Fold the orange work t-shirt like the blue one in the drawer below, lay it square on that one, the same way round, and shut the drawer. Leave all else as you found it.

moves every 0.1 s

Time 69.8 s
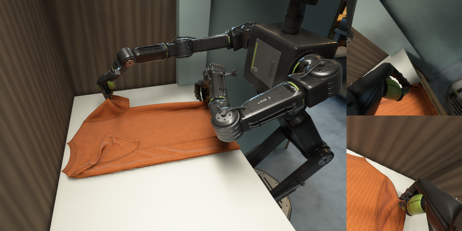C537 R419643484497600500400497505000t516538624i522551626m503546625r487547621l473549609e510600524 L538653491500600500528500404000t515464624i521449626m508449626r487452621l472451609e542615394

R503491486500495500500 L501496492
R502495493 L501497495
hold
hold
hold
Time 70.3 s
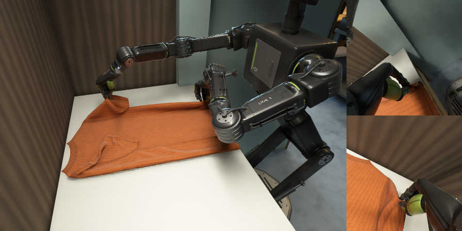C537 R420642481497600500400497502000t516538624i522551626m503546625r487547621l473549609e510599522 L538653490500600500528500404000t515464624i521449626m508449626r487452621l472451609e542615392

hold
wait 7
R502497495500499501500 L502499498
R503495490500497501500 L502499496
R504494486500495501500 L502499494
R504493484500494501500e498495494 L502498493
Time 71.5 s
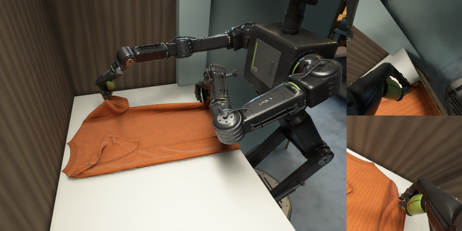C537 R420640477496600500400496497000t516538624i522551626m503546625r487547621l473549609e510599521 L538653488500600500528500404000t515464624i521449626m508449626r487452621l472451609e542615390

R504494481500493501500 L502498493
R505494478500493501500 L502498492
R505495476500492501500 L502499491
R505495476500491502500 L502499491
R506496476499491502500 L502499491
